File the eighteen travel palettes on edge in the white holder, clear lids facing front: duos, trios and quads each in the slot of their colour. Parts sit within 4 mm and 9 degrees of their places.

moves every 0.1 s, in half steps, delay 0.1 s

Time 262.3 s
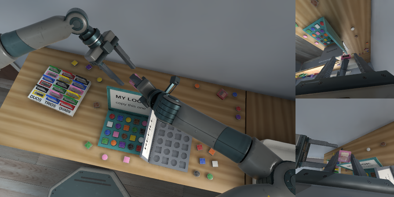C568 R498683339463565567563570467049e589624243 L493680340562572467547499588076e376644323

R484490502
L501498496
hold
hold
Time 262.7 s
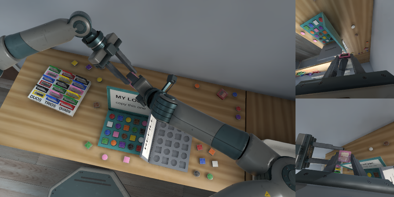C568 R496683339463565567563570467049e588623244 L495681339563571468546500589045e377644323

L499498498500500500494
hold
hold
L499498496
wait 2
R496498499502500499511
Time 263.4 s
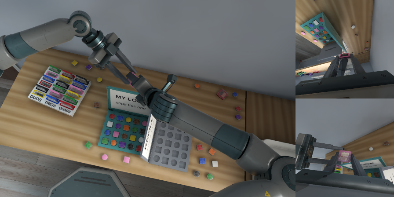C568 R496682339463565567563570467049e588623244 L495681339562571467546500589045e377644323

hold
hold
hold
R499496498500500500518 L494496500
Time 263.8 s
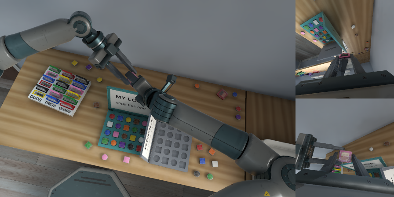C568 R496682339463564567563571467060e588624244 L495681339562571467546500589045e377644323

R509494494 L485496504502502499500
R522492488 L472494511504504499500
R547494484497502497500 L450494521511508501500e474486503
R571498479494502493500 L427494529517514502500e460480504
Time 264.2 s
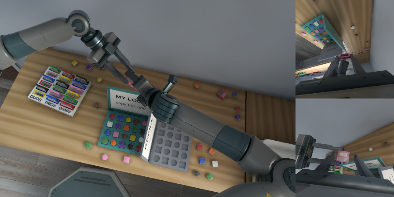C568 R499682338463565567563570467078e590623241 L492680341562572468548498588045e375644323

R597508483491504488500 L404502535524522504500
R616520486488506485500 L388510537531528507500
R627534496485508481500e515492453 L383520536533532508500
R633546503484508479480e511494464 L381526535535536509500
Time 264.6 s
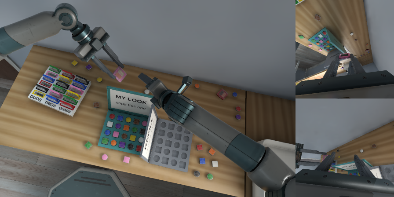C568 R516684336470571564567564461078e593622231 L476682346556578471559487580045e365641323

R633554509484508479500e505496480 L380534533535538509500
R634560513484508479500e502500491 L379536534536538511500
R632562513484508479500e499502502 L380540531534540512500
R630560516484508479500 L380538531532540512500
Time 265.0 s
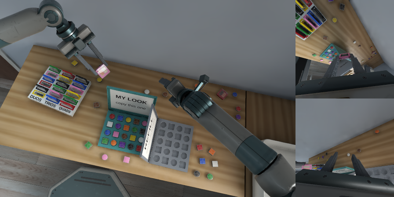C568 R537694339480579559571553453058e594621228 L458687352546585476574477563045e355640322

R630560516484510479500 L379540529530542513500
R630562516486510479500 L379540529530542513500
R630562516486510477500 L379540529528542513500
R630562516486508477500e491504535 L380540531528542513500e448492489
